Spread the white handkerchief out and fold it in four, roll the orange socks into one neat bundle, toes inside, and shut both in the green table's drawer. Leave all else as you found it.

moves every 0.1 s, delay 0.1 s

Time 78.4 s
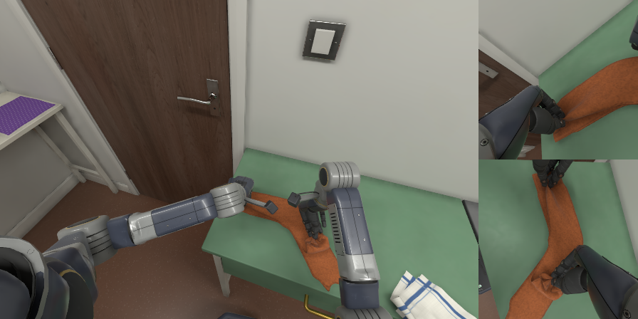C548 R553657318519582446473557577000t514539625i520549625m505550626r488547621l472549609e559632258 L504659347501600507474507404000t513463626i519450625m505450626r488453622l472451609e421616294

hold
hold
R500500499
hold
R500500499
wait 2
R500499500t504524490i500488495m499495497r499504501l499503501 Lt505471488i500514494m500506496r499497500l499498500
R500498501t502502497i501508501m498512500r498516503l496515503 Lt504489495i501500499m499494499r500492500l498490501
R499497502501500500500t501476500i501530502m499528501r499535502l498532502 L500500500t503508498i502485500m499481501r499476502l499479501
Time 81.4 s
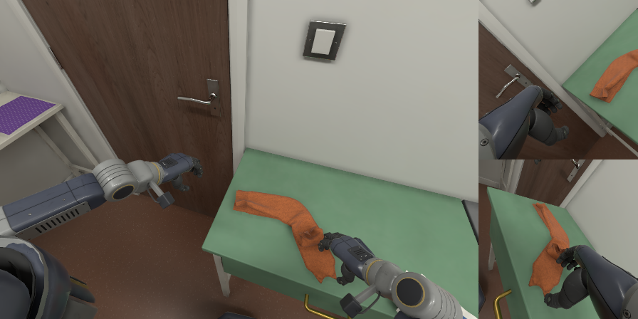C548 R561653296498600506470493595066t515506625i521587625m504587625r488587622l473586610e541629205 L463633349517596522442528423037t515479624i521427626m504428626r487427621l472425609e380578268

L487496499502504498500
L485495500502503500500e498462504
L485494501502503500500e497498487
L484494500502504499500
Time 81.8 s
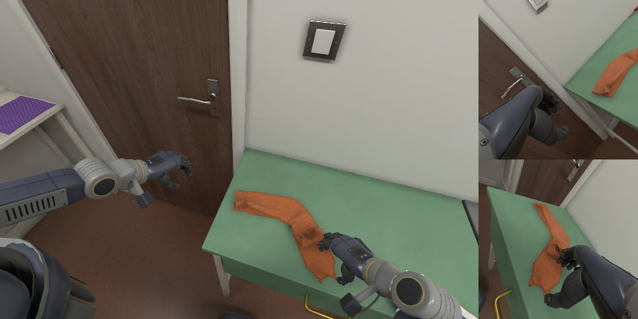C548 R561653296498600506470494595066t515506625i521587625m504587625r488587622l473586610e541629205 L456631349520595524438531428037t515479624i521427626m504428626r487427621l472425609e378561268

L485494498502505498500
L491495499
hold
L501499499500501500500
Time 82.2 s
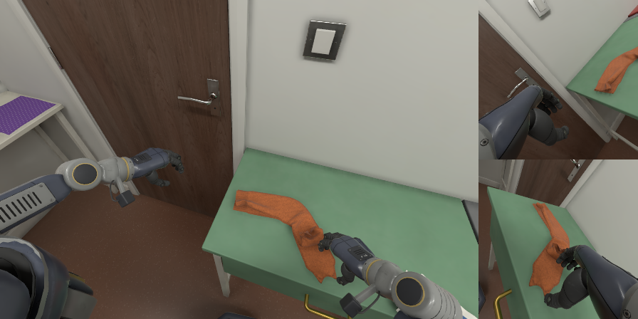C548 R561653296498600506470494595066t515506625i521587625m504587625r488587622l473586610e541629205 L450629349523594525436534432037t515479624i521427626m504428626r487427621l472425609e377573258

hold
hold
hold
hold
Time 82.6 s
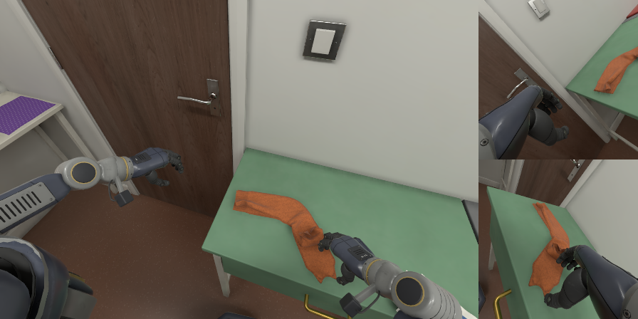C548 R561653296498600506470494595066t515506625i521587625m504587625r488587622l473586610e541629205 L450629349524594525435534432037t515479624i521427626m504428626r487427621l472425609e377574258

hold
L502499499
hold
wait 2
R498502499t500504500i500494500m500495500r500496500l500499499
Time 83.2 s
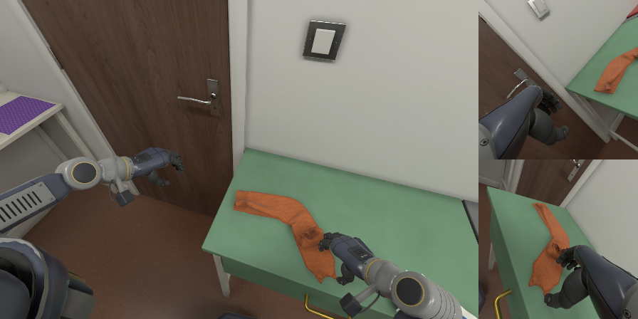C548 R561653296498600506470494595066t515506625i521587625m504587625r488587622l473586610e541629205 L450629349524594525435534432037t515479624i521427626m504428626r487427621l472425609e377573258

R495506499l500499499
R493510499t500504500i500494500m500495500r500496500l499500499
R492513499t500504500i500495500m500495500r500495500l499503498
R494513499t500504500i500495500m500495500r500495500l499504498
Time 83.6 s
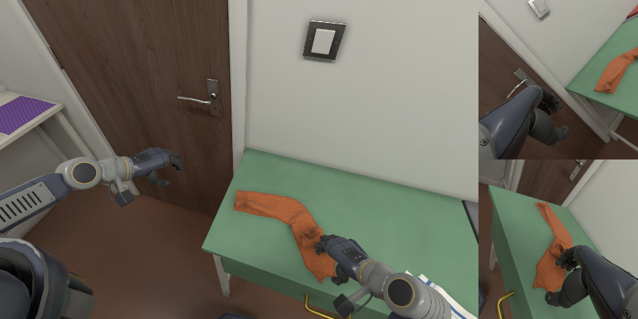C548 R558657297498600506470494595057t515510625i521581625m504582625r488583622l473582611e541628203 L450629349524594525435534432037t515479624i521427626m504428626r487427621l472425609e377573258

R497511499t500504500i500495500m500495500r500495500
R499507500t500504500i500495500m500495500r500495500l499508498
R500503501t500504500i500496500m500495500r500495500
R500501502t500504500i500495500m500495500r500495500
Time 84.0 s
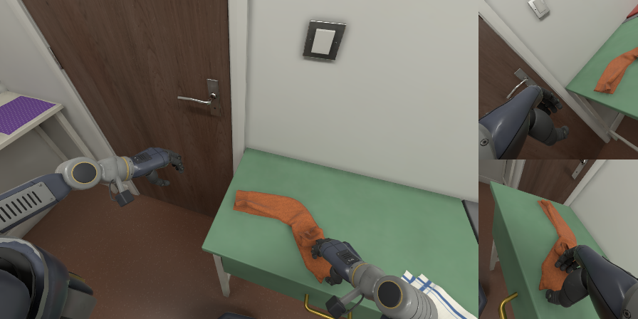C548 R557660297498600506470494595047t515513625i521575625m504576625r488577622l473586610e540627201 L450629349524594525435534432037t515479624i521427626m504428626r487427621l472425609e377573258

R500501502t500505500i500496500m500495500r500494500
R500501502t500505500i500496500m500495500r500494500
R500501502t500505500i500496500m500495500r500494500
R500501502t500506499i500496500m500495500r500494500
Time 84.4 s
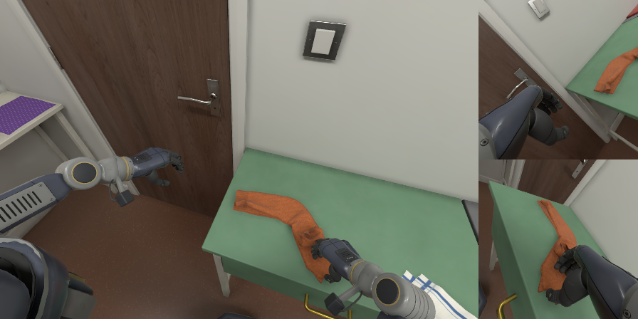C548 R556660298498600506470494595040t515515625i521570625m504570625r488570622l472590609e541628202 L450629349524594525435534432037t515479624i521427626m504428626r487427621l472425609e377573258

R500501502i500496500m500495500r500494500
R500501502t500506500i500496500m500495500r500494500
R500501501i500496500m500495500r500494500
R500501501t500504500i500496500m500495500r500494500
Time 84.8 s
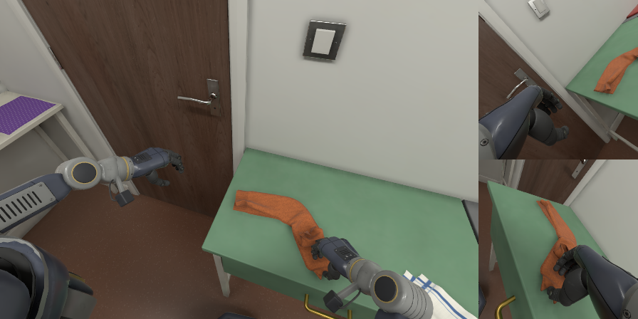C548 R556661299498600506470494595030t515519624i521565625m504564625r488563622l472590609e541628202 L450629349524594525435534432037t515479624i521427626m504428626r487427621l472425609e377573258

R500501502t500506500i500496500m500495500r500494499
R500501502i500496500m500495500r500494499
R500501502t500506500i500496500m500495500r500494500
R500501502t500506500i500496500m500495500
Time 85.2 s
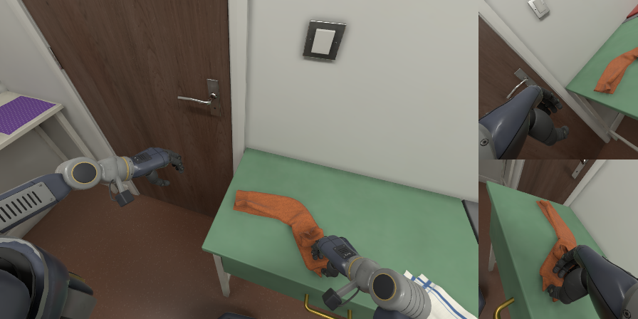C548 R556660300498600506470494595021t515523625i521560625m504558625r488555621l472590609e542629203 L450629349524594525435534432037t515479624i521427626m504428626r487427621l472425609e377573258

R500501501t500506500i500495500m500495500r500495500
R500501501t500506500i500495500m500494500r500495500
R500501501t500507500i500495500m500494500r500495500
R500501501t500507500i500495500m500494500
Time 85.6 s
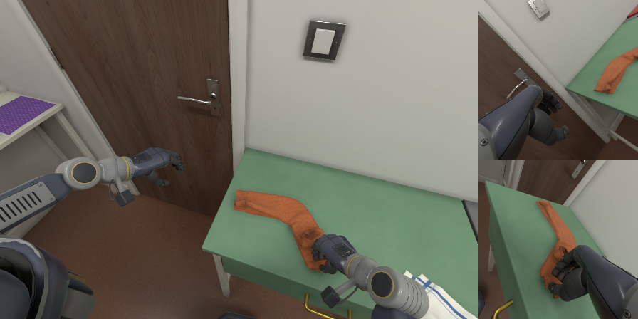C548 R555660301498600506470494595010t515529625i521555625m504552626r488549622l472590609e542629204 L450629349524594525435534432037t515479624i521427626m504428626r487427621l472425609e377573258

Rt500507500i500495500
R501499500t500507499i500495499
R501497500499500500500t500508499i500495499
R501491500498501500500t500509499
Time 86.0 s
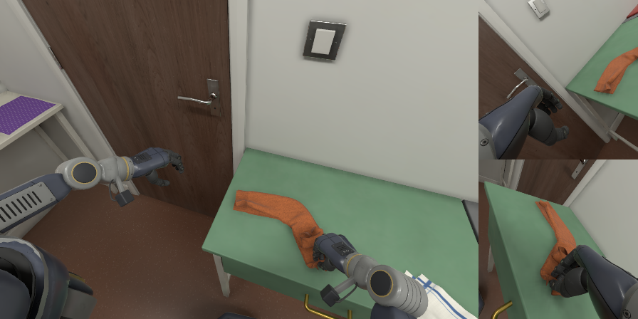C548 R555660301498600506470494595000t515534625i521550625m504548626r488547622l472590609e543629204 L450629349524594525435534432037t515479624i521427626m504428626r487427621l472425609e377573258

R501485501497502499500t500505499i500498500m500498499
R499482506495502498500t500510497i499495498m500497498
R498482512491501498500t501516495i499492497m501495497
R496485520486501497500t501519493i499489496m501494497
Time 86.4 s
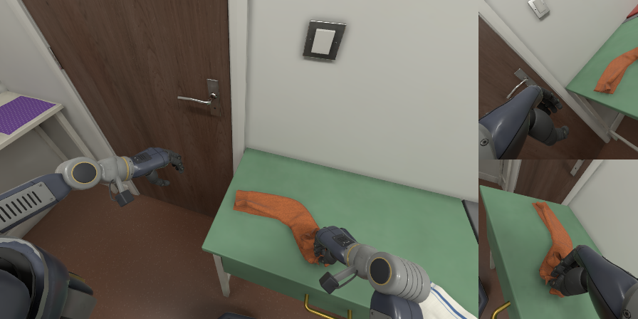C548 R555654303500600499472501596000t515535625i521550626m504548626r488547622l472590609e545632210 L450629349524594525435534432037t515479624i521427626m504428626r487427621l472425609e377573258

R494490526481502495500
R493495530479502494500
R493499530478502494500
R493503528480502495500
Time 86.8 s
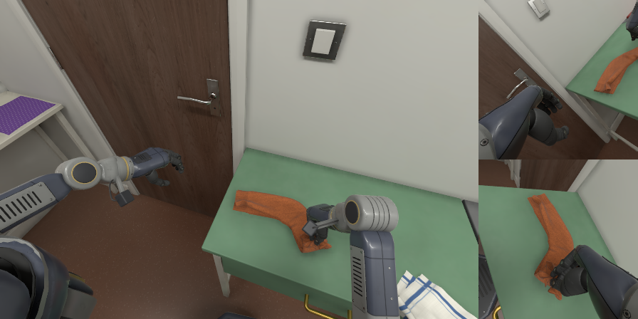C548 R552650314507595470475531592000t516536625i522549625m504547626r488547622l472590609e557636238 L450629349524594525435534432037t515479624i521427626m504428626r487427621l472425609e377573258

R493506525483502496500
R494508520488501497500
R496508515492501498500
R498507510495501499500
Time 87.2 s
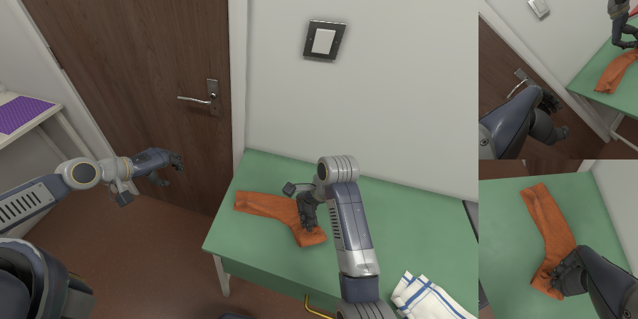C548 R549653323512585448480553582000t515536625i522549625m504547626r488547622l472590609e560630260 L450629349524594525435534432037t515479624i521427626m504428626r487427621l472425609e377573257

R499504506497500499500
R500502503
R501500500500500500500
hold
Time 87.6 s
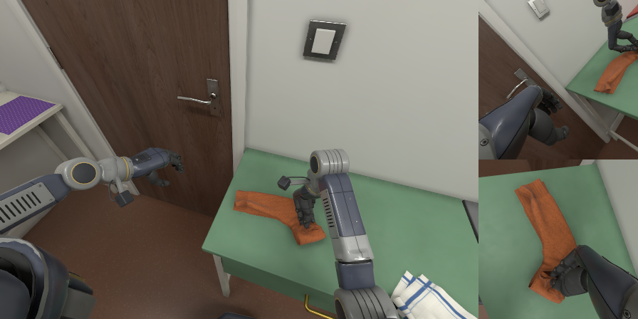C548 R549655326513582444482558580000t515536625i522549625m504547626r488547622l472590609e560628265 L450629349524594525435534432037t515479624i521427626m504428626r487427621l472425609e377573257

hold
hold
hold
hold
R501500499
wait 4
R501499500t501517494i498493497m500498498r499502500l500499500
R500498501501500500500t500504498i499506501m500510501r498512501l500497501
R500497502t500487499i500523502m500524501r498530502l500497500
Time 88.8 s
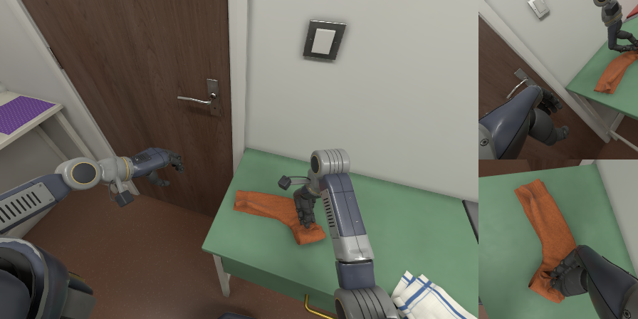C548 R549655326513582444482557580000t515535625i522549625m504547625r487548622l472589609e560628265 L450629349524594525435534432037t515479624i521427626m504428626r487427621l472425609e377573257

R500496503502500501500t500478499i500530500m500526500r498529501l500496500
R499496504502500501500t500476500i499526499m500525500r499521499l501496500
R499496505503500501500t500486500i499515498m500514499r502505498l500500499
R499494505504500501500t500495500r501504499l500499500
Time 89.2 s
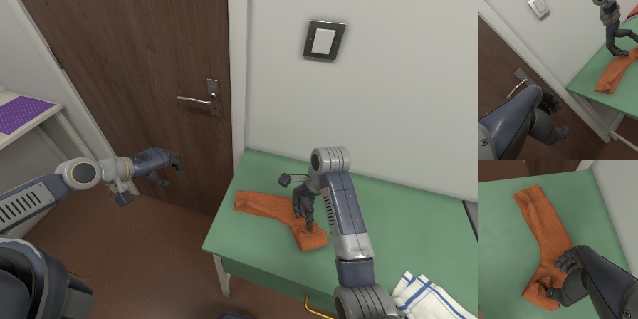C548 R548653328512584447481555581047t515515624i521578626m504576626r485578623l472585609e560628266 L450629349524594525435534432037t515479624i521427626m504428626r487427621l472425609e377573257

R500491504507500501500r502503499l501498500
R500487502512500503500
R501485498517500504500
R504484486522499505500i500499500
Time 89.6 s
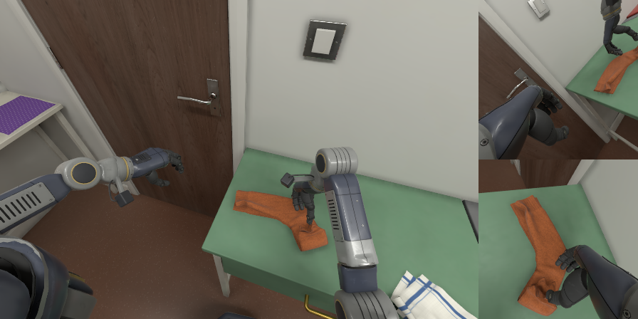C548 R548649331509591459479542588053t515513624i521581625m504580625r488581621l473583609e560629264 L450629349524594525435534432037t515479624i521427626m504428626r487427621l472425609e377573257

R507486474526498506500
R508493466527498507500
R509499464526497507500
R508507467524497507500
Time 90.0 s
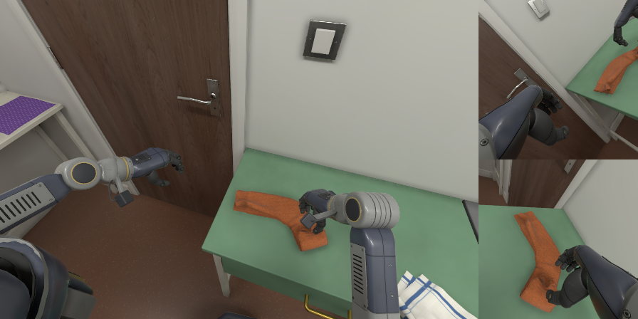C548 R550645321500600497475503597052t515513624i521580625m504580625r488581621l473583609e557636240 L450629349524594525435534432037t515479624i521427626m504428626r487427621l472425609e377573257

R507515473523497507500
R505517481518498505500
R504513489510500502500
R503509495
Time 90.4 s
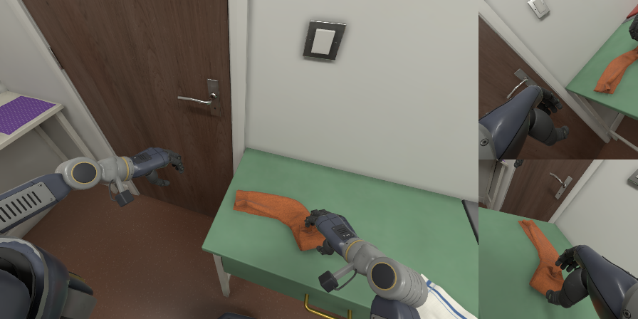C548 R552650313492596527472472592052t515513624i521580625m504580625r488581621l473583609e544631208 L450629349524594525435534432037t515479624i521427626m504428626r487427621l472425609e377573258

hold
hold
hold
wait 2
R501503500500501500500t500505500i500495500m500495500r500495500l500495500
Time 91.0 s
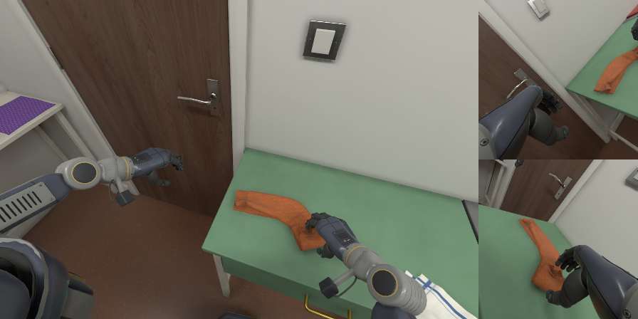C548 R553651312492596528473471592052t515513624i521580625m504580625r488581621l473583609e543629204 L450629349524594525435534432037t515479624i521427626m504428626r487427621l472425609e377573258

R502507500501502500500
R503511500501503501500t500505500i500495500m500495500r500495500
R503514501500504500500t500504500i500495500m500495500r500495500l500496500
R502514500t500504500i500495500m500495500r500495500l500495500
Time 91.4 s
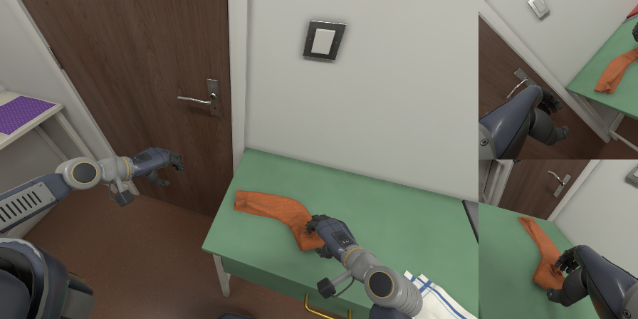C548 R553654312492596529475470592043t515517624i521575625m504576625r488576621l473578609e542629203 L450629349524594525435534432037t515479624i521427626m504428626r487427621l472425609e377573258

R501511500500501500500t500504500i500495500m500495500r500495500
R500506501t500504500i500495500m500495500r500496500l500495500
R500502501t500504500i500495500m500495500r500496500l500495500
R500501501t500504500i500495500m500495500r500496500l500495500
